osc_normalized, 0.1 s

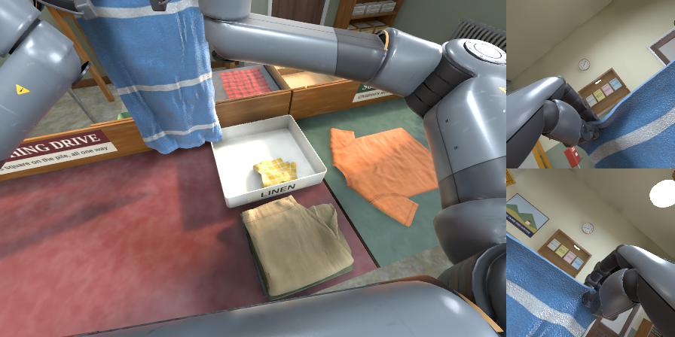R 680 45 595, 81 18 -56, 54 17 83, 0, tips 17 42 121, 24 56 124, 6 55 124, -13 51 121. L 649 243 586, 82 5 -57, -57 -7 -82, 0, tips 15 -39 124, 24 -51 125, 6 -52 126, -13 -48 121. Base. Head -8 53. Camera 124 -11 673, 60 -8 -80, -14 -99 0

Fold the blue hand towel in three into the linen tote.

[0.026, -0.067, 0.004, 0.000, 0.000, 0.000, 1.00, 0.000, 0.000, 0.000, 0.000, 0.000, 0.000, 0.000, 0.000, 0.000, 0.000, 0.000, 0.000, 0.027, -0.075, 0.001, 0.000, 0.000, 0.000, 1.00, 0.000, 0.000, 0.000, 0.000, 0.000, 0.000, 0.000, 0.000, 0.000, 0.000, 0.000, 0.000, 0.000, 0.000, 0.000, 0.000, 0.000]
